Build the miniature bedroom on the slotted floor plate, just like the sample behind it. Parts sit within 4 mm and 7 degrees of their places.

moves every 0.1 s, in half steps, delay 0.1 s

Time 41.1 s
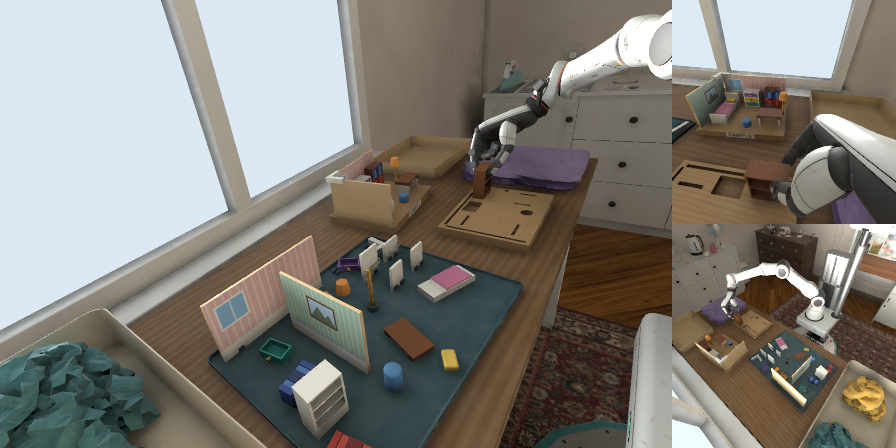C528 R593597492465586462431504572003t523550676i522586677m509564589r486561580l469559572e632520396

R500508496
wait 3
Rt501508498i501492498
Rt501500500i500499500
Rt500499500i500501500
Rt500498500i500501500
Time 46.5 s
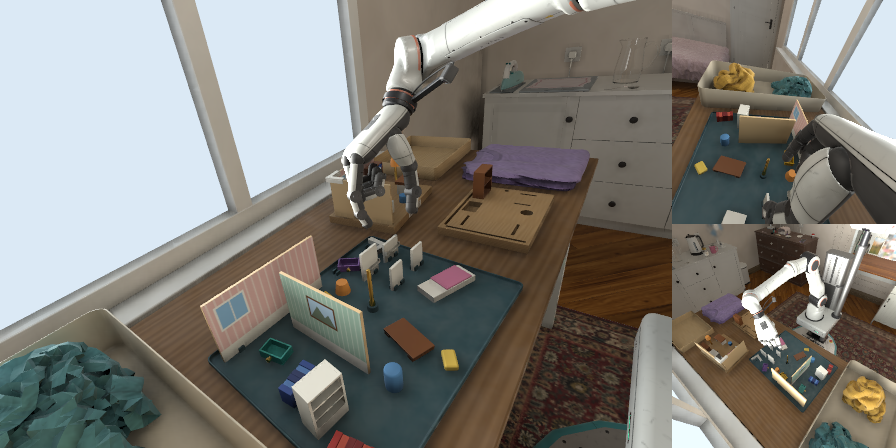C528 R513573397514595472407502462047t521519676i521613678m509562605r486557594l470556585e600494356

R431500420504472504500
R427502416502472506500
R429500416502472506500
R429502416502472506500
R431504420502476506500
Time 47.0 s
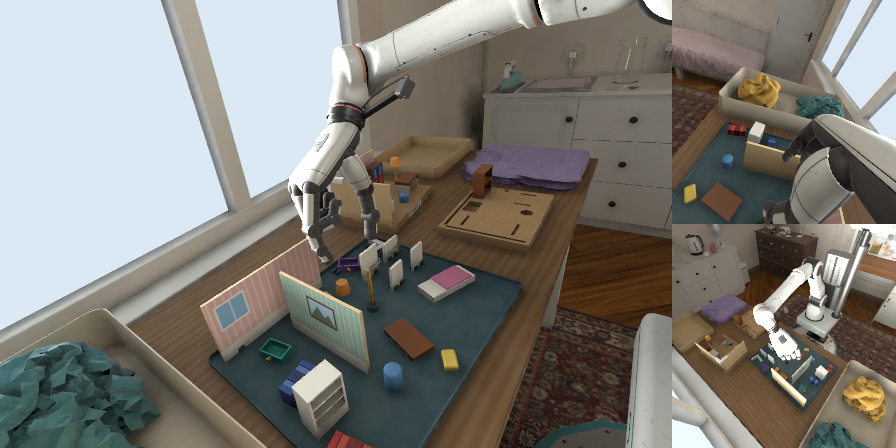C528 R494573374518596480422502438047t521519676i521613678m509562605r486557594l470556585e589497352

R429506418502476506500
R433508420502478506500
R431512418502480506500
R438528426502482504500
R446550436500482504500
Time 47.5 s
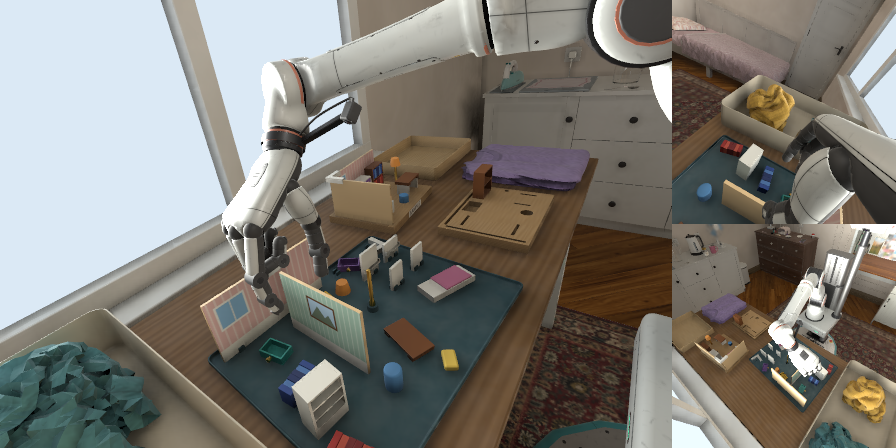C528 R475576352518597487437501422047t521519676i521613678m509562605r486557594l470556585e575504349

R463574457500488504500
R487586484500496504500
R500580498
R504566502
R504544504
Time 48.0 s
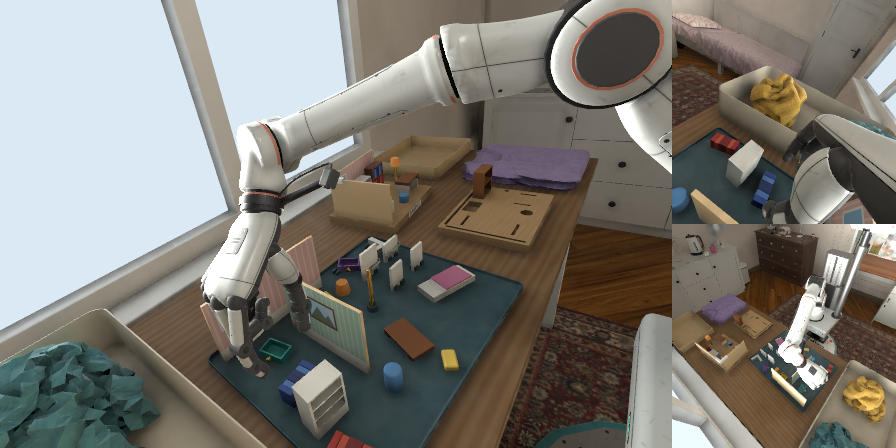C528 R468595344518598489444501417047t521519676i521613678m509562605r486557594l470556585e565511347

hold
hold
R502498500
hold
hold
hold
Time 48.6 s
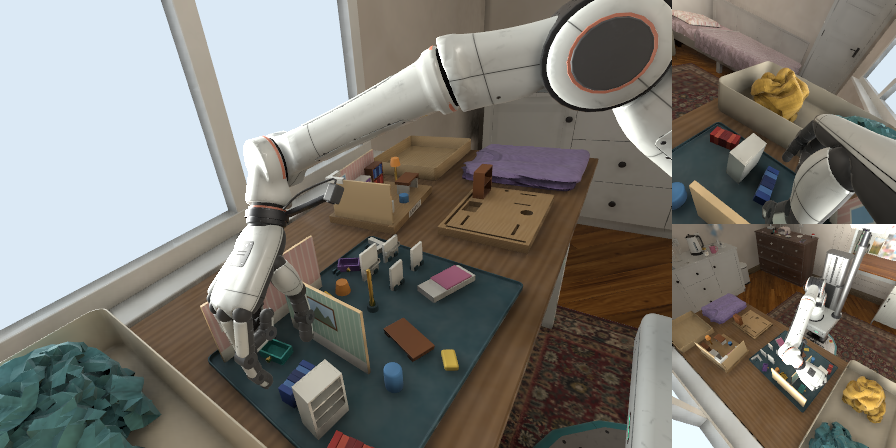C528 R468599344518598488443500418047t521519676i521613678m509562605r486557594l470556585e565512348

R504500502
hold
R504500502
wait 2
R502516498
R502530496
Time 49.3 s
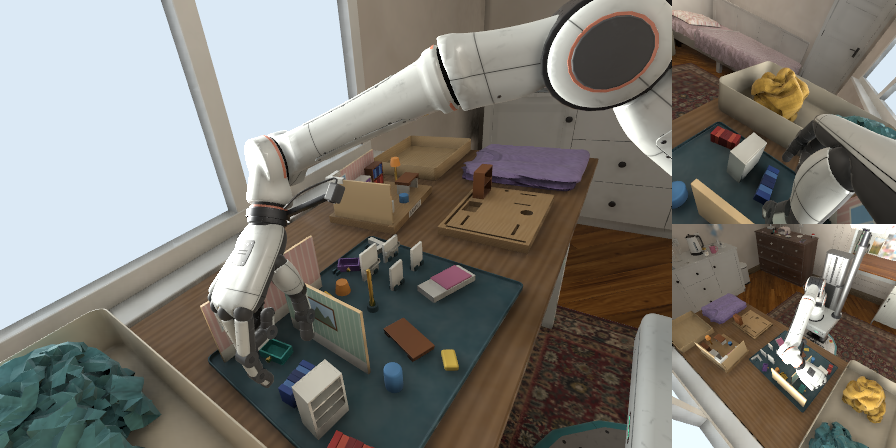C528 R468599345517598489443500418047t521519676i521613678m509562605r486557594l470556585e565512348

R502536496
R504532500
R504528502
R504522500
hold
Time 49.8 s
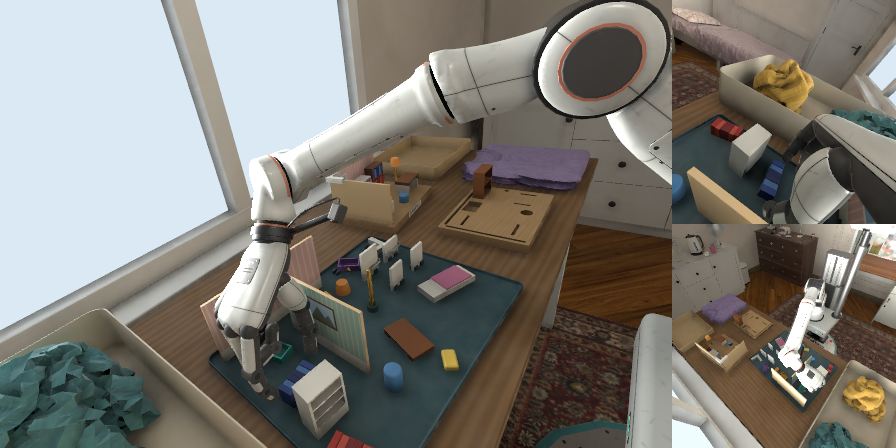C528 R468607344518598488443501418047t521519676i521613678m509562605r486557594l470556585e563514348

hold
R502500500
hold
Rt500503500i500497500
Rt500505500i500495500
Rt500505500i500495500
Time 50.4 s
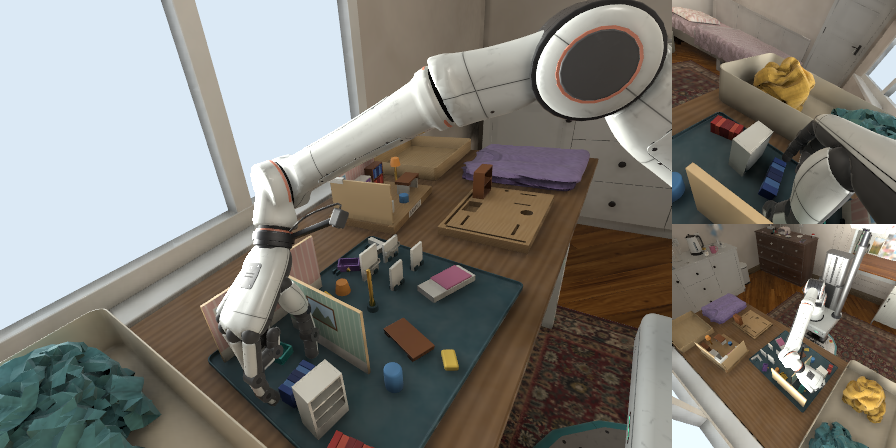C528 R468609344518598488443500418046t521520676i521612678m509562605r486557594l470556585e563514348

Rt500505500i500495500
Rt500504500i500495500
Rt500504500i500495500
Rt500499500i500499500
Rt500505499i500495499m500500499r500500499l501500499
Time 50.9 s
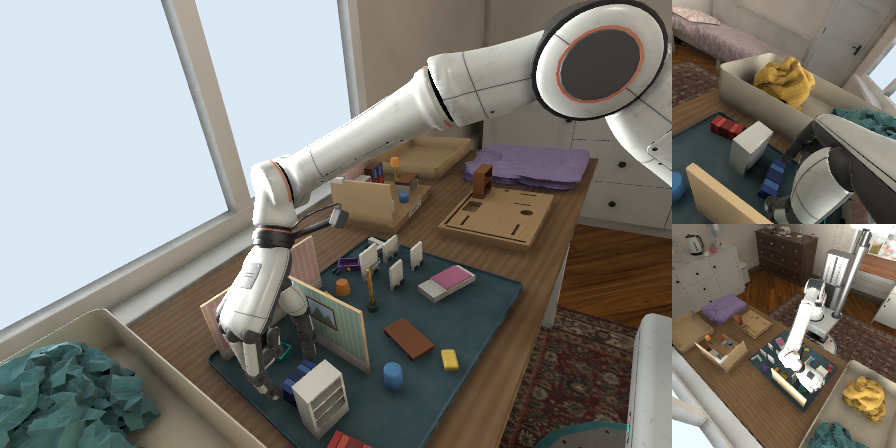C528 R468609344517598488443500418036t521526676i521605678m509562605r486557594l470556585e563514348

Rt501511499i501489498m500500495r500500496l501500496
Rt501515498i502485497
Rm500500495r500500496l501501496
Rt501515498i502485498m500500496r500500496l501501496
Rm500500496r500500496
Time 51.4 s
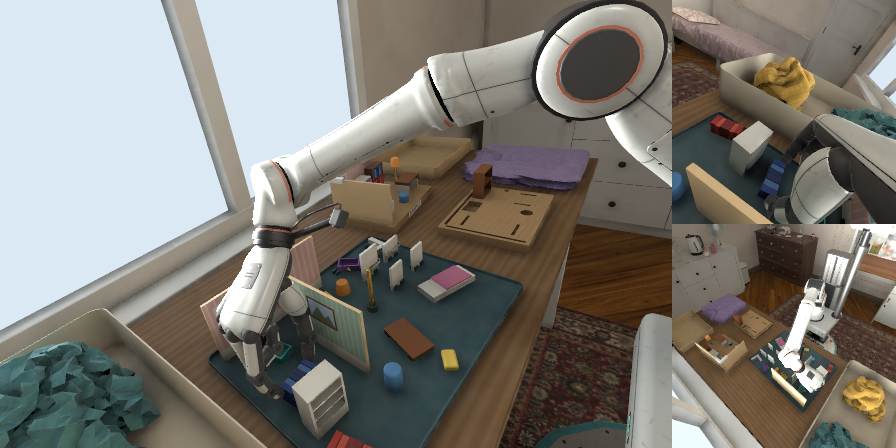C528 R468609344517598489443500418034t521528676i522603678m509562599r486557589l470556580e563514348

Rm500500496r500501496l500501497
Ri501485497m500500496r500501496l500501497
R502496500m500500496r500501496l500501497
R502478500m500500496r499501497l500501497
R502452500
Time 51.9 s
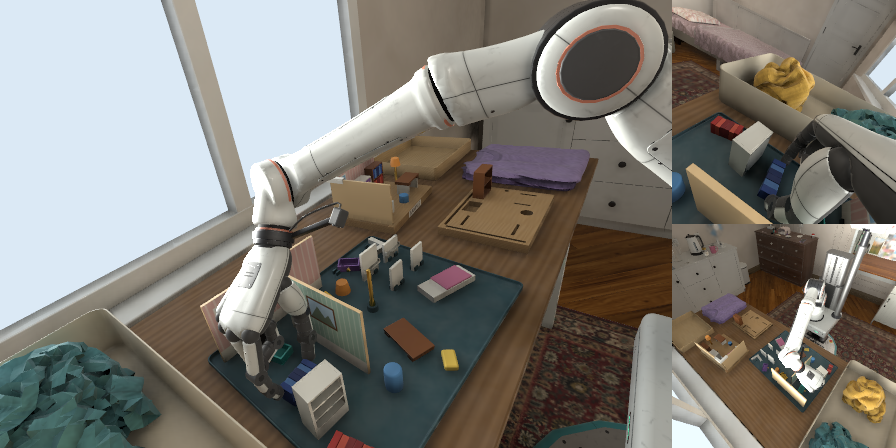C528 R468608344518598488443500418034t521528677i521603678m509562592r486558582l470558575e563514348

R502424502m500502498r499502498l500501498
R502408502
R502394502
R506396504500502498500r500502499
R523404521498516498500
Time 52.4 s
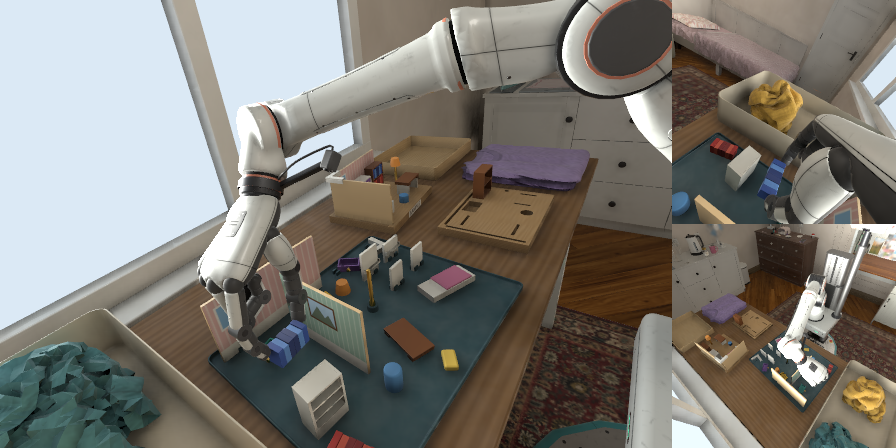C528 R468584344517598489443500418035t522528677i521603678m509564589r486560580l469559573e568509347

R543418541498530500500
R564448564500538500500
R576480574500540500500
R583500581500544498500
R583506579500546498500
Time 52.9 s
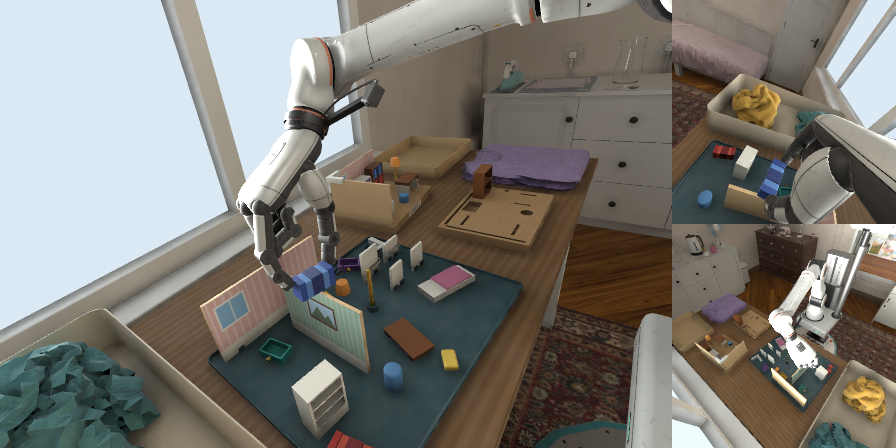C528 R482570359512598483420500439035t522528677i521603678m509564589r486561580l469559572e585497346

R581508579502548498500
R581508579502550498500
R582506577502552500500
R583506579502554500500
R582506577502556498500
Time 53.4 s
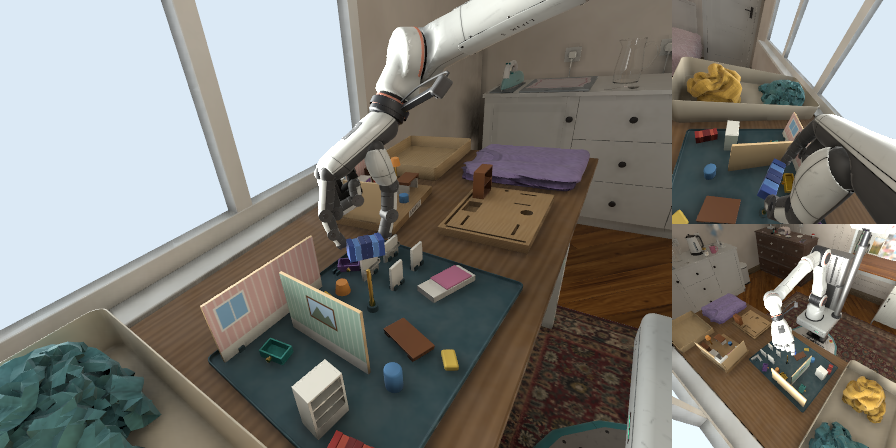C528 R504571381503598478401499484035t522528677i521603678m509564589r486561580l469559572e607488340

R578508575502556496500
R576508572504554498500
R574506570504554498500
R576506570502556496500
R574506570502556496500
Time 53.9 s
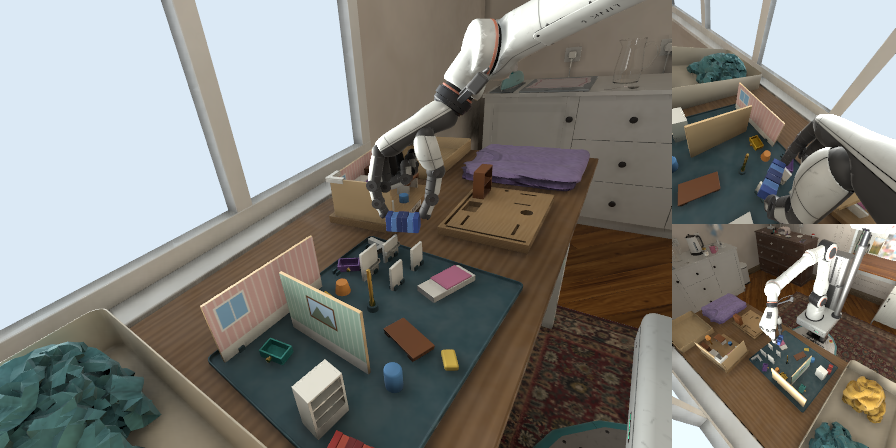C528 R524573402491597479407500537035t522528677i521603678m509564589r486561580l469559572e621485329

R570508568504554498500
R572506570504554498500
R572506570502556496500
R574508570502556496500
R574508572504556496500
